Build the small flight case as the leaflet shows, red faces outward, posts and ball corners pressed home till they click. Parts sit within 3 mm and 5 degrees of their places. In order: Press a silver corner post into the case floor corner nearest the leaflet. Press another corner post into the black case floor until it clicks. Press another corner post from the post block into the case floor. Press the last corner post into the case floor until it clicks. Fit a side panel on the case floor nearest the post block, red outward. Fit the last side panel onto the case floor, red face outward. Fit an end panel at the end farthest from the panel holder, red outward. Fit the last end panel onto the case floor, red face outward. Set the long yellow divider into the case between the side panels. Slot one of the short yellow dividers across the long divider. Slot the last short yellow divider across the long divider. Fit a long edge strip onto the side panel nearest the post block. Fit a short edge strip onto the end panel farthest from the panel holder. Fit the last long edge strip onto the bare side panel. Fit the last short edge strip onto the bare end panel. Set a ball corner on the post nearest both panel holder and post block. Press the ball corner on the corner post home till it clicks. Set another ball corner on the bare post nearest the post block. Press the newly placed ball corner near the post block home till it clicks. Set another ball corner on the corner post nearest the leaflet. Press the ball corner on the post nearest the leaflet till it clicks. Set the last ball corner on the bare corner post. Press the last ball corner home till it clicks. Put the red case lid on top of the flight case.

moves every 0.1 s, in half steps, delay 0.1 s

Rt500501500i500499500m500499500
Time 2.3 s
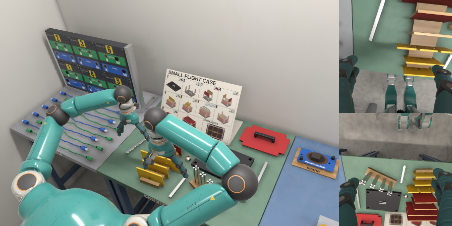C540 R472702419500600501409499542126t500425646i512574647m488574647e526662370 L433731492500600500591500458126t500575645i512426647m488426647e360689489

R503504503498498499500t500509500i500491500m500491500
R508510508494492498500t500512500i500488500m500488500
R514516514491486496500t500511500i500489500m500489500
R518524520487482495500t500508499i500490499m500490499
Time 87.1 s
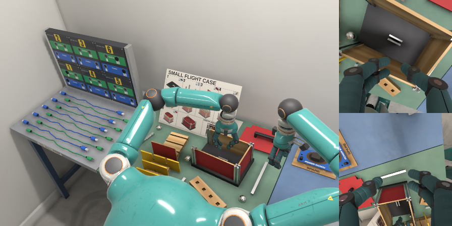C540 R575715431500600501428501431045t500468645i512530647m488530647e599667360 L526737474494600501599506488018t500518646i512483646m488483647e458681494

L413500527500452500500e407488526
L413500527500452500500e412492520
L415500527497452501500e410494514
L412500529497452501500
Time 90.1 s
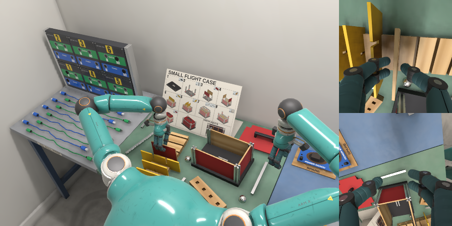C540 R575715431500600501428501431045t500468645i512530647m488530647e599668360 L463753494496600493545508589014t500516646i512484646m488484647e391684491

Lt500494500i500505500m500505500
Lt500494500i500505500m500505500
Lt500494500i500505500m500505500
Lt500495498i500503499m500503499
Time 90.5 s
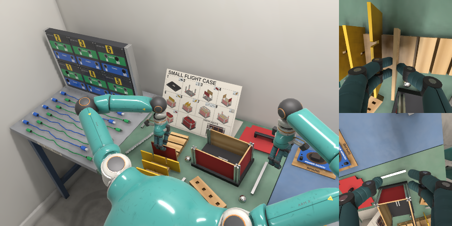C540 R575715431500600501428501431045t500468645i512530647m488530647e599668360 L463753494496600493546508589003t500509646i512489647m488489647e391684491

L500502500t500486492i500510495m500511495
Lt500477486i500518491m500518491
Lt500475484i500520489m500520489
L500498500i500520490m500520490
L500486500
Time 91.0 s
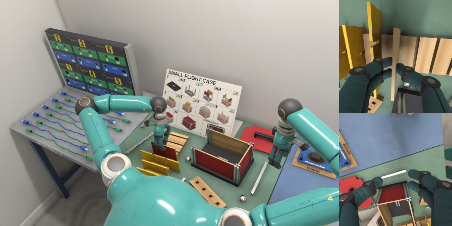C540 R575715431500600501428501431045t500468645i512530647m488530647e599668360 L463753494496600493545508589000t500507645i512490646m488490646e391684491

L500472500
L500456500
L502444501500502500500
L509442499500510500500
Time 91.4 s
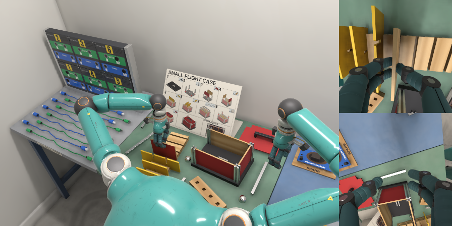C540 R575715431500600501428501431045t500468645i512530647m488530647e599668360 L463745494496600493546508589000t500507645i512490646m488490646e391682490

L517444501501520498500
L529438499503532499500e530474506
L539432501503540497500
L546432499503548497500
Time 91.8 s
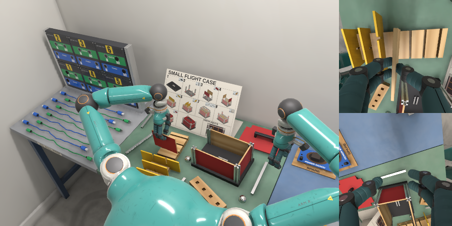C540 R575715431500600501428501431045t500468645i512530647m488530647e599668360 L468732494496600495562506579000t500507645i512490646m488490646e397677492

L548438500503554497500
L554450501505558498500
L556462500505560498500
L558478500504564500500
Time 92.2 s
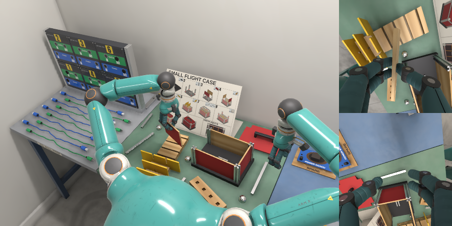C540 R575715431500600501428501431045t500468645i512530647m488530647e599668360 L479719494497600500588503547000t500507645i512490646m488490646e409674495

L558492500506566500500e561494510
L558500500506564502500e560494507
L558502500506564502500
L558506500506564502500
